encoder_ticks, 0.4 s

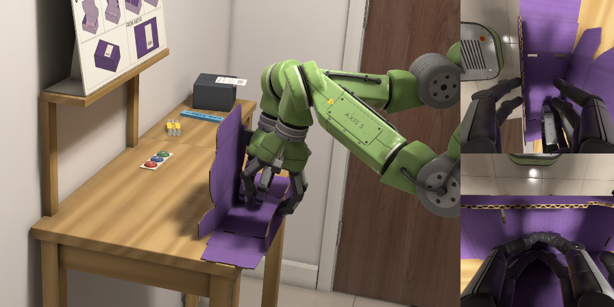R joints -20 -21 65 50 33 -100 -41, 486 -43 839, 17 9 -98, -3 100 9, 0, tips 19 -3 144, 18 7 145, -18 6 148, -18 -7 147. L joints -22 -11 22 104 45 -126 -114, 435 50 879, 21 -10 -97, 98 1 21, 49, tips 18 33 147, 18 -32 147, -18 -33 146, -18 33 147. Torso joints 765. Base. Camera 188 1383 1498, 22 -90 -36, -96 -26 6
1825,1808,2789,2616,2422,908,1585,0,19,-3,144,18,7,145,-18,6,148,-18,-7,147,1801,1923,2295,3229,2565,616,756,49,18,33,147,18,-32,147,-18,-33,146,-18,33,147,765,0,0,2048

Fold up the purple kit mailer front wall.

1821,1808,2768,2615,2404,938,1576,0,19,-4,147,18,7,147,-18,3,146,-18,-4,146,1829,1992,2315,3117,2707,469,842,49,18,32,147,18,-32,147,-18,-33,147,-18,34,146,761,0,0,2048
